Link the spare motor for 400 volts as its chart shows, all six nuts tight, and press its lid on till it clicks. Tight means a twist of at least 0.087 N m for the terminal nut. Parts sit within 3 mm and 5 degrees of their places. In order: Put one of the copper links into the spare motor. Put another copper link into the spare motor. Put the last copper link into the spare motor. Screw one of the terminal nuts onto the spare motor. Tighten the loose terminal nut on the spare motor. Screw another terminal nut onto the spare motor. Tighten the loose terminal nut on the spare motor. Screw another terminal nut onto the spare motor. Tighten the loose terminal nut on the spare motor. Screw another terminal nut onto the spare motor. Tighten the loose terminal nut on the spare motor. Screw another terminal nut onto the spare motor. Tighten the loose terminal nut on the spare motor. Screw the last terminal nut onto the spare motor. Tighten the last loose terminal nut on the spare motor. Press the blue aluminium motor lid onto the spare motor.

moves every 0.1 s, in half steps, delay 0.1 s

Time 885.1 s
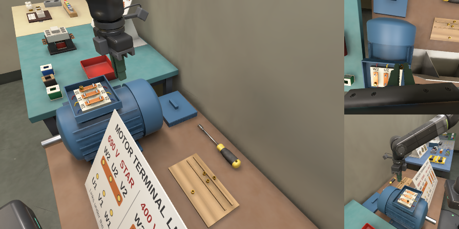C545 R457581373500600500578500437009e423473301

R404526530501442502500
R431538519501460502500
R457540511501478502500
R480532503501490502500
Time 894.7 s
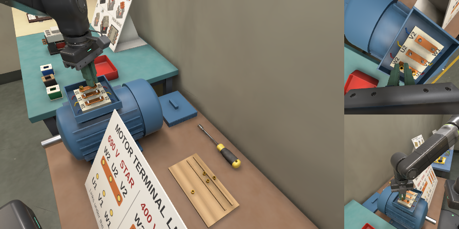C545 R437594379500600500447500415009e417477310

R500498497500618500500
R500498497500618500500
R500498497500618500500
R500498497500618500500
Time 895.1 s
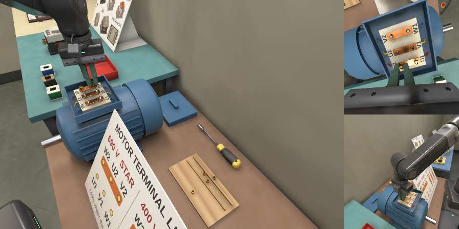C545 R437594379500600500401500487009e417477310

R500498497500618500500
R500498497500616500500
R500498497500616500500
R500498497501618502500
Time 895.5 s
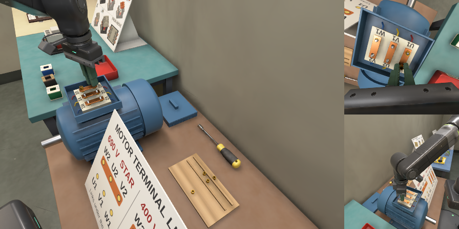C545 R437594379500600499426500568009e417477310

R500498497500618500500
R500498497500618500500
R500498497500618500500
R500498497500618500500
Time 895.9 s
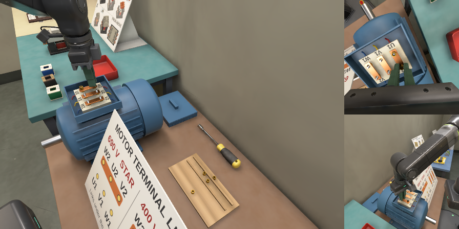C545 R437594379500600499505501600009e417477310

R500498497502616499500
R500498497502616499500
R500498497500618500500
R500498497500618500500
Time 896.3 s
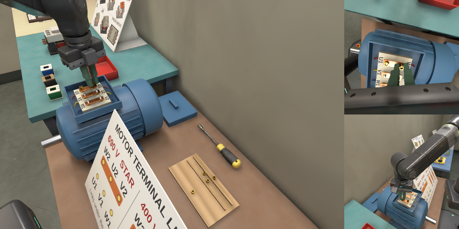C545 R437595379500600499580500560009e417477310

R500498497500610500510
R500498497500568500507
R500498497502524499500
R500498497502504499500
